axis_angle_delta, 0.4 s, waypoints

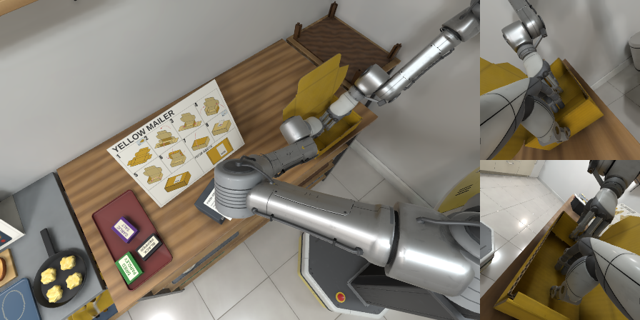R 523 -131 19, 11 1 -99, 6 100 2, 32, tips 15 26 134, 25 75 135, 6 75 135, -12 76 132. L 518 13 54, 11 -7 -99, -3 100 -8, 40, tips 14 -24 134, 25 -80 135, 6 -80 135, -11 -76 131. Base. Camera 258 496 916, 37 -22 -90, -59 -80 -5

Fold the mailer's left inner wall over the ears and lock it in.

right position: -0.1 -0.3 -1.4; rotation: -0.97 -0.08 -0.22 1.4; gripper: 4.1; thumb: 0.0 -0.1 0.0; index: 0.1 1.7 0.2; middle: 0.0 0.0 0.0; ring: 0.0 -0.1 0.0
left position: 0.2 0.3 -1.8; rotation: 1.00 -0.03 -0.07 7.2; gripper: 2.9; thumb: 0.0 -0.5 -0.1; index: 0.0 0.6 -0.1; middle: 0.0 0.4 -0.1; ring: 0.0 0.3 0.0
base: 0.0 0.0 0.0
